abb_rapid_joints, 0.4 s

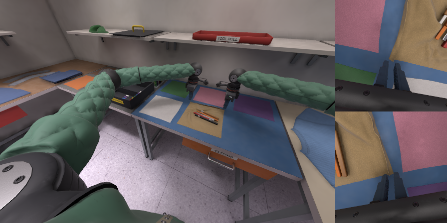R joints 91 31 -95 91 90 -85 -27, 846 -77 801, 0 0 -100, 100 -4 0, 14. L joints 84 38 -86 93 85 -91 -38, 849 165 802, 0 0 -100, -100 5 0, 14. Torso joints 505. Base. Camera 142 35 1272, 69 31 -66, 41 -91 0
T_ROB_R: MoveAbsJ [91.2,31.0,-95.4,91.1,90.3,-84.9,-27.5], vmax, fine, tool0;
T_ROB_R: g_MoveTo 13.6;
T_ROB_L: MoveAbsJ [84.4,38.2,-85.6,92.8,85.0,-90.8,-38.4], vmax, fine, tool0;
T_ROB_L: g_MoveTo 13.9;
Set_torso [504.7];
Set_base [0.0,0.0,0.0];

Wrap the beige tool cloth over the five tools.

T_ROB_R: MoveAbsJ [92.5,30.5,-95.6,94.5,91.2,-85.3,-21.6], vmax, fine, tool0;
T_ROB_R: g_MoveTo 40.7;
T_ROB_L: MoveAbsJ [85.4,40.3,-86.2,98.9,86.1,-91.0,-34.3], vmax, fine, tool0;
T_ROB_L: g_MoveTo 5.9;
Set_base [0.0,0.1,0.0];
